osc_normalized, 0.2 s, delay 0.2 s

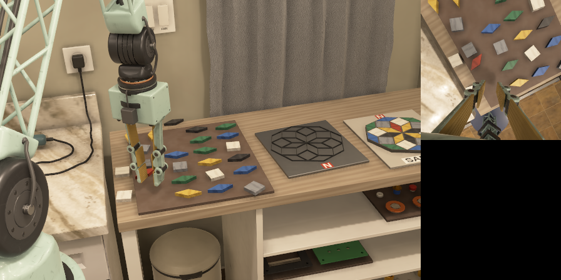R 458 353 65, 1 0 -100, 52 -86 0, 35. Camera -43 -733 792, 47 74 -48, 83 -56 -6

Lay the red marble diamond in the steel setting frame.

[0.056, 0.224, -0.015, -0.007, 0.007, -0.035, 0.62]
